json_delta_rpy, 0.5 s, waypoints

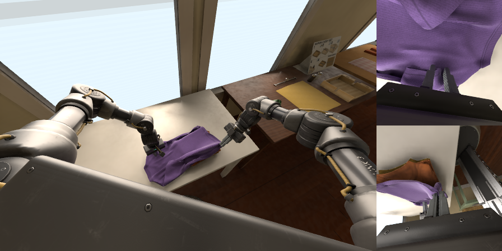R 495 -91 134, -45 46 -77, -76 -65 6, 3. L 388 289 24, 0 1 -100, -70 71 0, 22. Base. Head 14 54. Camera 121 18 788, 56 14 -81, 25 -97 0

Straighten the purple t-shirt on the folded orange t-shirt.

{"right": {"position": {"x": -0.2, "y": 0.0, "z": 0.2}, "grip": 0.03}, "left": {"position": {"x": -6.2, "y": -14.3, "z": 31.6}, "rotation": {"roll": -0.1, "pitch": 0.1, "yaw": -0.3}, "grip": 0.47}, "head": {"pan": 0.5, "tilt": 0.0}}
